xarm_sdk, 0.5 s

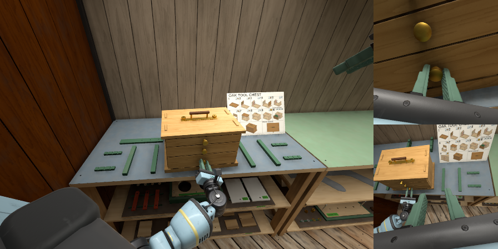R 661 -104 534, 46 51 -72, 75 -67 0, 34. L 621 240 66, 79 61 0, 55 -70 -46, 23. Base. Head 30 31. Camera 123 45 600, 74 44 -51, 51 -86 0
right.set_servo_cartesian([661.3, -103.8, 534.0, 179.8, -43.8, 48.3])
right.set_gripper_position(265)
left.set_servo_cartesian([621.5, 239.9, 66.1, -90.2, -62.8, -51.9])
left.set_gripper_position(180)
base.move(0.0, 0.0, 0.0)
head.move(30.5, 30.8)

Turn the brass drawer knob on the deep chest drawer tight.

right.set_servo_cartesian([662.4, -103.4, 533.5, 179.9, -43.8, 48.3])
left.set_servo_cartesian([622.4, 240.4, 66.1, -90.2, -62.7, -51.9])
left.set_gripper_position(0)
base.move(0.2, 0.1, 0.0)
head.move(30.4, 30.8)
